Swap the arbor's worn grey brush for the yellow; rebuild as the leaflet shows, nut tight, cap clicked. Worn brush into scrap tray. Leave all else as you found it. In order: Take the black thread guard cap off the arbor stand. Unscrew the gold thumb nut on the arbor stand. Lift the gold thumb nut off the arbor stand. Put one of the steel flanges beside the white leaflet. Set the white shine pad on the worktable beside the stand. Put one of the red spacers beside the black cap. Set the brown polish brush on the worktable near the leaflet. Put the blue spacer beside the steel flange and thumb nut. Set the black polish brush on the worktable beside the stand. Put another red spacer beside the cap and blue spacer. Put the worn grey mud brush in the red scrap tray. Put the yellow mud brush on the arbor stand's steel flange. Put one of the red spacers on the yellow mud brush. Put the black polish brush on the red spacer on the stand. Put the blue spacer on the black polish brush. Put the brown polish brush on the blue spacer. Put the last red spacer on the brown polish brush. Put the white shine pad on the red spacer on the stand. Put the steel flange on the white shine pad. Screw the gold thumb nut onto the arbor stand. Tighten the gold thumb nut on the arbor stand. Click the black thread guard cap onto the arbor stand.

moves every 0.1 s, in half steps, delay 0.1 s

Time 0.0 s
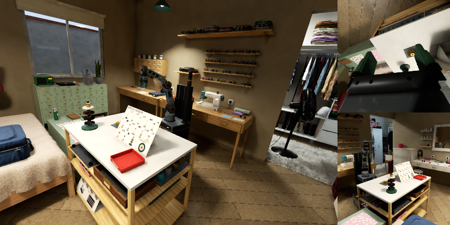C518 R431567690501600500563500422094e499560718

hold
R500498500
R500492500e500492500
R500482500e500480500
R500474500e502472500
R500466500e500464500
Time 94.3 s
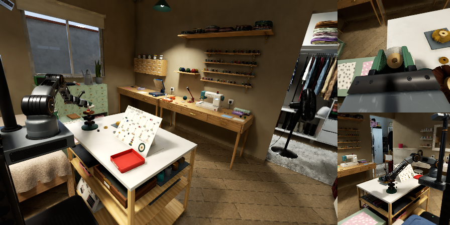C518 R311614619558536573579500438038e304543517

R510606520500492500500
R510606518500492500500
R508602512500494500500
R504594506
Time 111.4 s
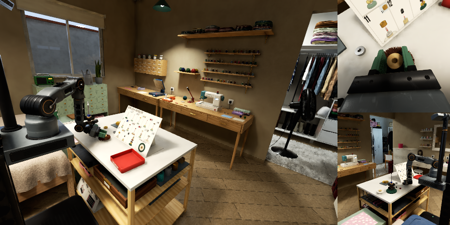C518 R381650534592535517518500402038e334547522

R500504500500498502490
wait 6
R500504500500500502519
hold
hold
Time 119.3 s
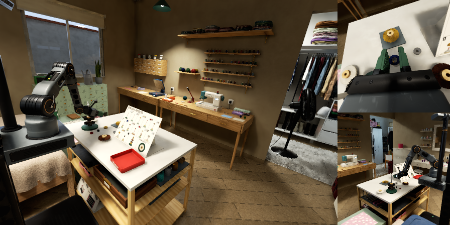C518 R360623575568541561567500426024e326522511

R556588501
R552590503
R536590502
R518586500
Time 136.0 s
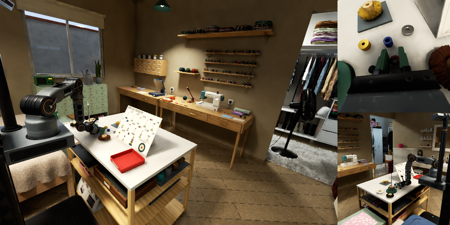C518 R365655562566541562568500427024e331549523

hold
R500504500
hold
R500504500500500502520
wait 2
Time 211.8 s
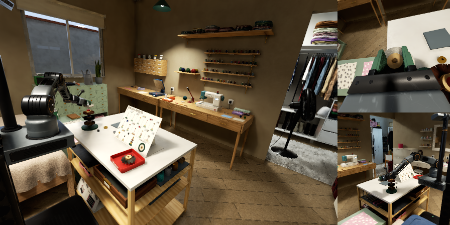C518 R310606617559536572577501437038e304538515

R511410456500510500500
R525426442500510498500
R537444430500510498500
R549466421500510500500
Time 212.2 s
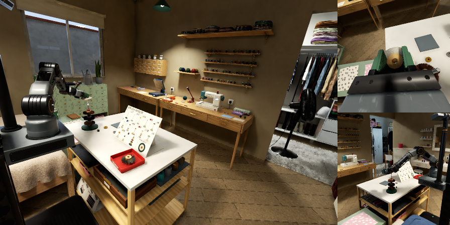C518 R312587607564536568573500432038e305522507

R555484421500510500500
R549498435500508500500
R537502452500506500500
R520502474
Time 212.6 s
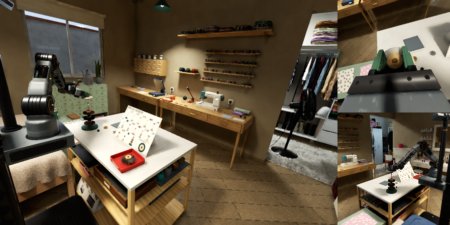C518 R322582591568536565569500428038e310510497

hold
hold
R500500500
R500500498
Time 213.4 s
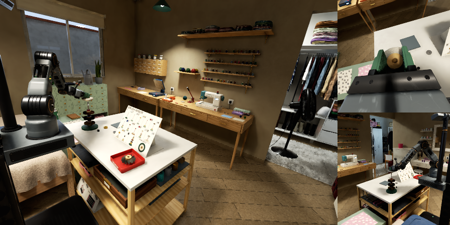C518 R325583587569536563568500427038e311508496

R500532500
R500538500
R500542500
R500544500
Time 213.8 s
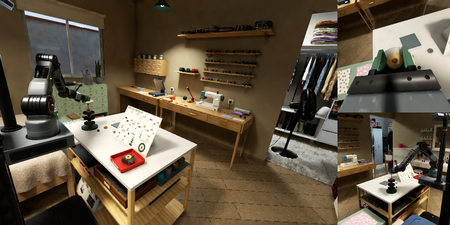C518 R325590587569535563568500427038e310512499

R500544500
R500544500
R500536500
R500526498
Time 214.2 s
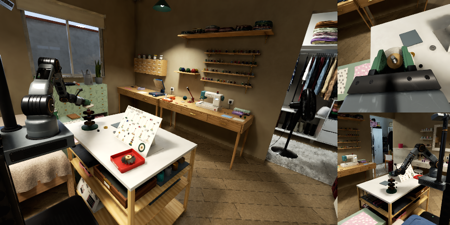C518 R325600587569535563568500426038e308517504

R500514498
R500504500498500500500
hold
hold
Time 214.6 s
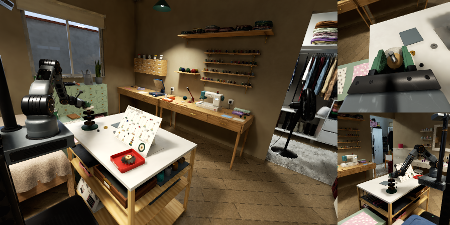C518 R325604587569536563568500427038e308520506

R500500498500500500518
hold
hold
hold
hold
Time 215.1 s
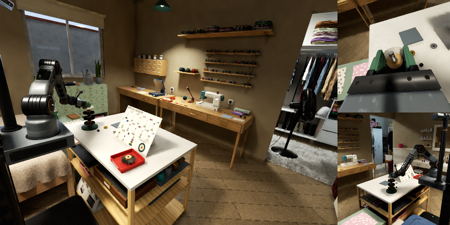C518 R325604587569536563568500427048e308519506

hold
hold
hold
R488474486
R474446468500502500503
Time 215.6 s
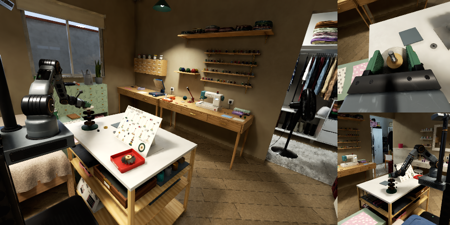C518 R325604587569536563568499426056e308519506

R479434440
R495442422500504502500
R525470418498506502500
R553502425498508502503
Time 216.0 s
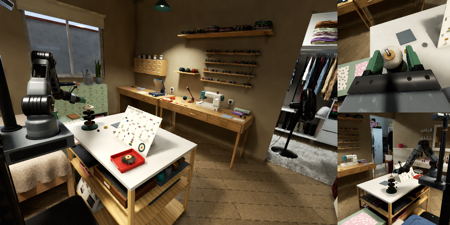C518 R321591573569537562566500425056e308508494

R571538453498508502503
R580564481498506502503
R580578497498506502500
R578578501
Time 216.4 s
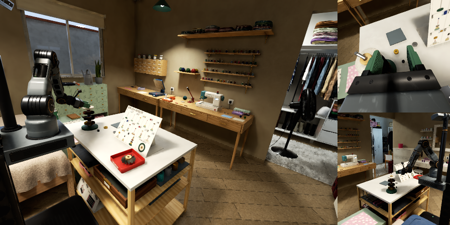C518 R337600564572539558563500422059e313506494

R578578501500504500500
R578578501498504500500
R576578503498504502500
R576578503500504502500
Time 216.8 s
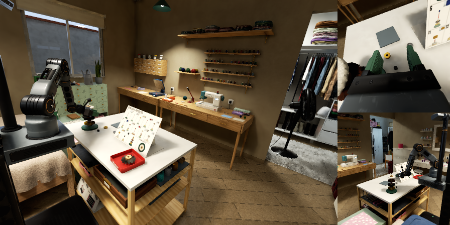C518 R354618564573539555560500420059e320517506

R576578503500504502500
R578578503498504500500
R578578503498504500500
R574574503500504502500
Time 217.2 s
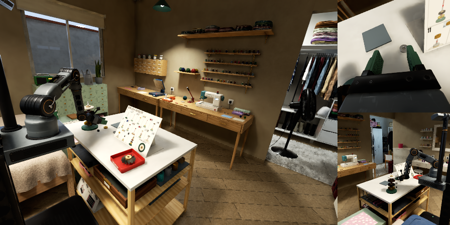C518 R372635564575541552557499418059e331531516

R562560503
R546544503500502500500
R524524502
R508510500
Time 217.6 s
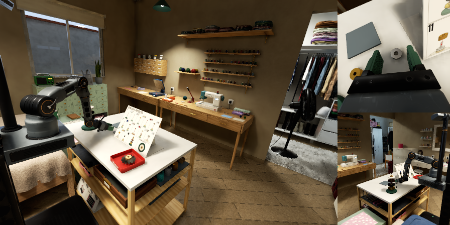C518 R384648565576541551556500417059e342544521

hold
hold
hold
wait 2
R518514512
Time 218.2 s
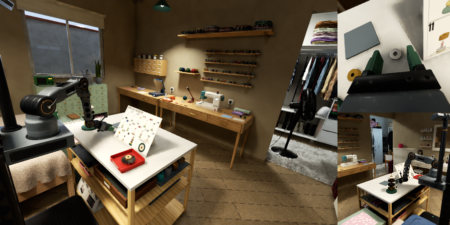C518 R384648565576541551556500417059e343545521

R534530524
R532536522
R522532514
R510518506
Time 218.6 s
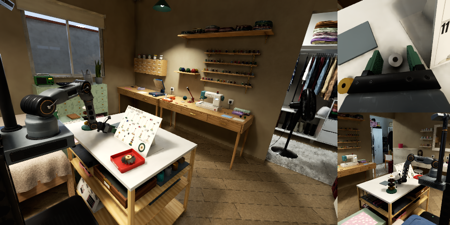C518 R390654569576541551555500417059e346551522

R502506502
hold
R500500500500500500460
R500500500500500500460
R500498500500500500460
hold
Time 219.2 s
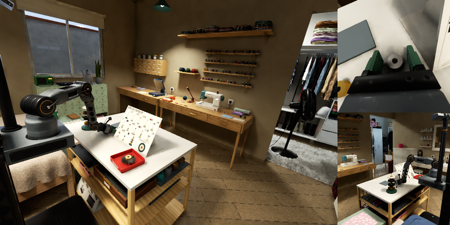C518 R391656570576541551556500417059e347554522

R500500500500500500460
R500500500500500500460
R500500500500500500461
hold
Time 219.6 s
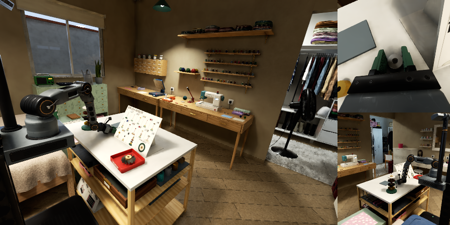C518 R391656570576541551556500417037e347554522

hold
hold
R498466502
R492430502
R470414506500498500500
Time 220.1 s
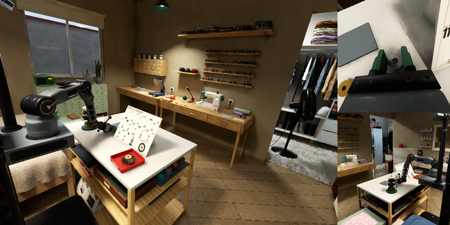C518 R391651570576541551556500417036e347551521

R448412513500496500500
R436410517500496500500
R432412517500496500500
R432414517500494500500
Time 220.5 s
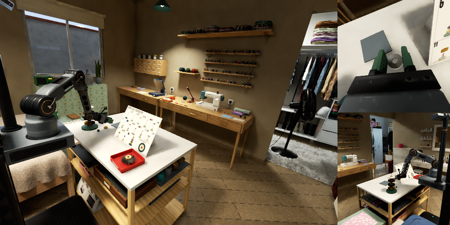C518 R379631573574541553558500419036e339533517

R432416519
R430416519500496500500
R430416517500494500500
R430414517500494500500
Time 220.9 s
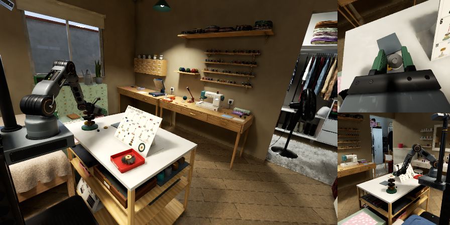C518 R363612577572541556561500421036e329519509

R430416519500496500500
R424422521500496500500
R418432521500494500500
R410448523500494500500
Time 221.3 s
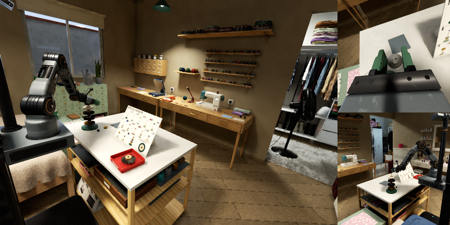C518 R347594581570542558564500423036e321509499

R404464525500494500500
R416482523
R436498517500496500500
R466502510
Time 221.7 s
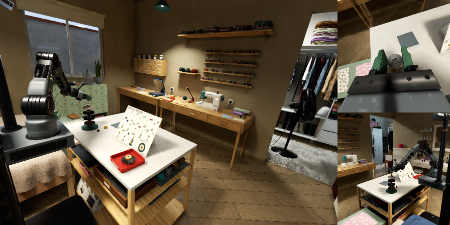C518 R327588587568542561567500426036e313509497

hold
hold
hold
R500506500
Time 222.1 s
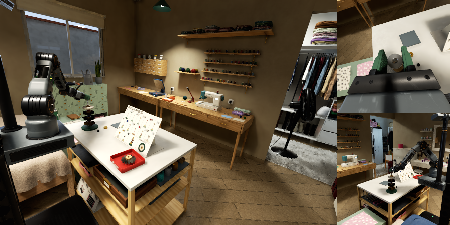C518 R325588587567542562568500426036e311510498

R500514498
R502520498
R502526500
R500534500
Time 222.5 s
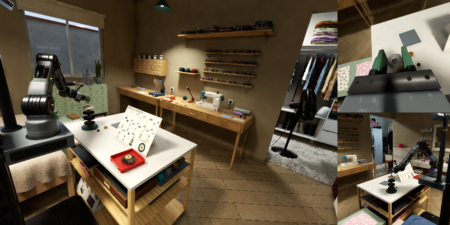C518 R325592587567542561568500426036e311511499

R500542500
R500538500
R500530500
R500516500
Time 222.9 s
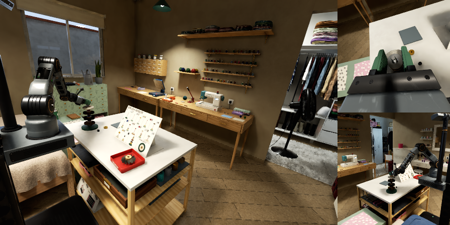C518 R325600587567542561568500426036e310515503

hold
hold
R500504500500500500518
hold
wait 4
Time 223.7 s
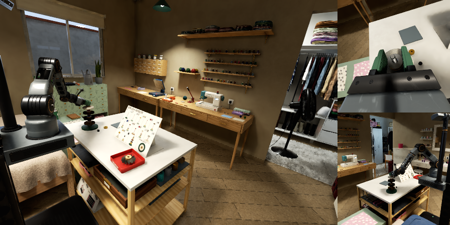C518 R325601587567541562568500426036e309517504

hold
hold
hold
hold
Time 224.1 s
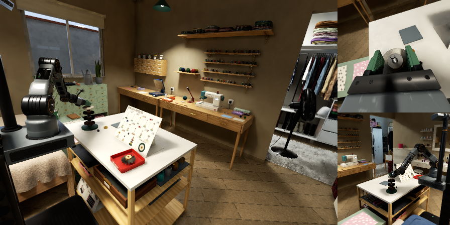C518 R325602587567541561568500426054e309517504

hold
hold
R490470488500500502500
R486442480498500504503
R518438500490502512500
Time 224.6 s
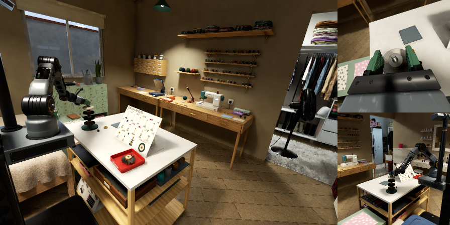C518 R323597586567542562568500426054e309515502

R560448529482506522500
R581456545480506528500
R579464541480506528503
R572486533478506528500
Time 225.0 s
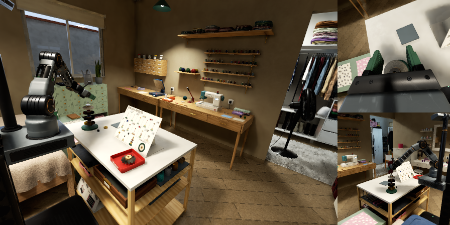C518 R336586592560560552565502424057e318508497

R564510525478506530500
R552540515478506530500
R540564505478506530500
R528586496480506528500
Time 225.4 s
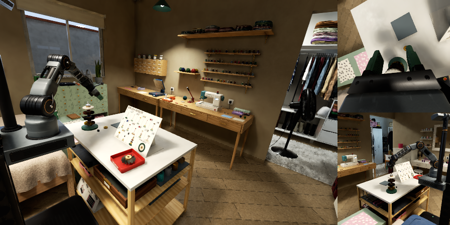C518 R349591596546580538560503420057e327510501

R522602490480506526500
R518608486480504526500
R514608484482504528500
R514608484482506526500
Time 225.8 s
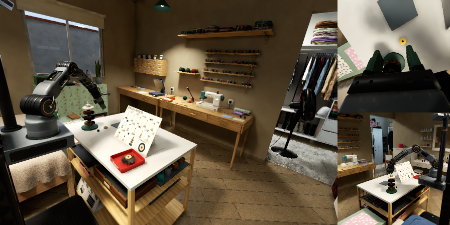C518 R354614594529593522556503417057e333521510

R514608484480506526500
R514608484480506526500
R514602484482506526500
R510584486486504522500
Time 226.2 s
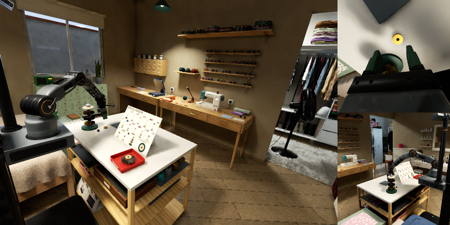C518 R357638590510599507552501414057e339536518

R508560490490502516500
R504532496494502508500
R502512498
hold
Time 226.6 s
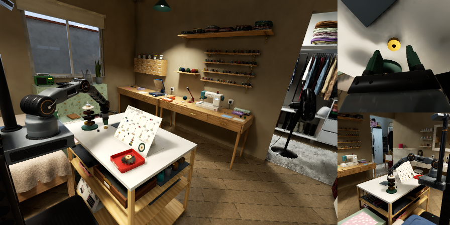C518 R358649589500600500550500413057e344549522

hold
hold
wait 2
R502524500
R502548500
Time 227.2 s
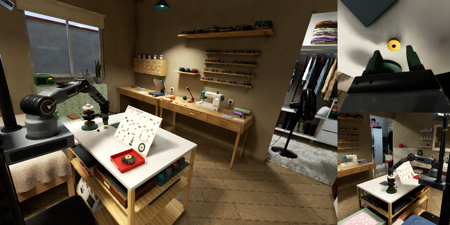C518 R358650589500600500550500413057e344549522

R502552500
R500542500
R500524500
hold
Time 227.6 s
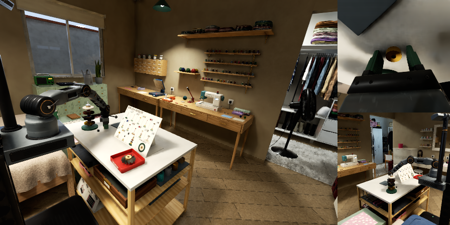C518 R359660588500600500550500413057e344558523

hold
R500498500500500500460
R500500500500500500460
R500500500500500500460
R500500498500500500460
